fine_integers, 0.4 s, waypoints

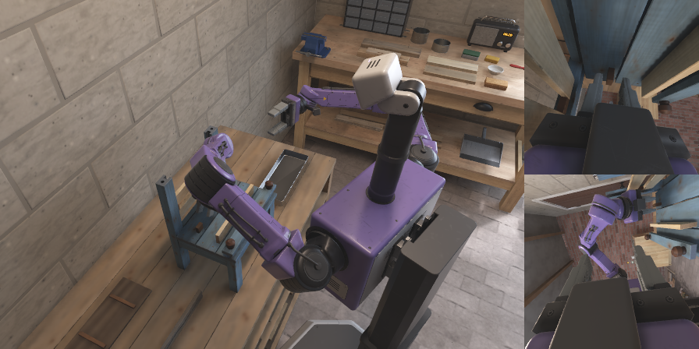R 527 -124 410, -9 100 0, 0 0 -100, 66. L 501 208 252, -19 51 -84, -94 -34 1, 28. Base. Camera -212 657 1196, 51 -51 -69, -70 -71 0
52741,-12440,40993,-15688,-734,719,6620,50054,20832,25214,-22407,15667,6753,2795,0,0,0

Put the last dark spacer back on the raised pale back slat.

52752,-12399,40995,-15691,-733,720,6620,49307,22708,22048,-22531,15591,6664,2795,-21,-1,2
